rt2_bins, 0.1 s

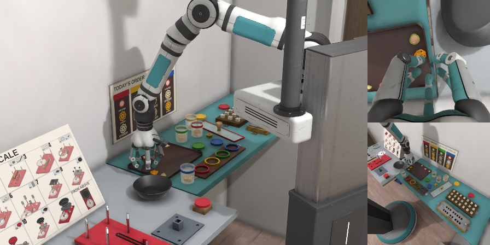R 503 354 45, 0 0 -100, 62 78 0, 37, tips 0 -26 146, 25 -9 146, 16 21 147, -16 22 146, -26 -8 146. Base. Camera -1065 1154 971, 78 -48 -40, -53 -85 -1

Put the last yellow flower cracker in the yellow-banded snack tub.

0 128 128 124 128 128 128 196 128 128 128 128 128 128 128 128 128 128 128 128 128 128 128 128 128 128
